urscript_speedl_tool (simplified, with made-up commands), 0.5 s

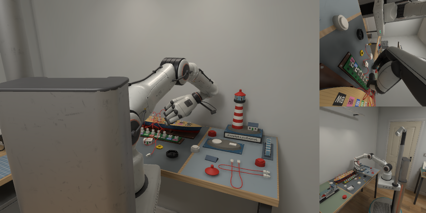R 36 443 1139, -65 69 32, -52 -10 -85, 6, tips 25 47 155, 25 86 157, 9 62 105, -14 57 94, -30 55 85. Base. Camera 534, -1 29 96, 100 2 0

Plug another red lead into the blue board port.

speedl(in_tool([0.068, 0.032, -0.139, 0.35, -0.21, -0.71]), a=5)
rq_move(251)
set_thumb([0.000, 0.001, 0.002])
set_index([0.000, 0.002, 0.003])
set_middle([0.000, 0.000, 0.000])
set_ring([0.000, 0.000, 0.000])
set_little([0.000, 0.000, 0.000])
set_base([0.000, 0.000, 0.000])
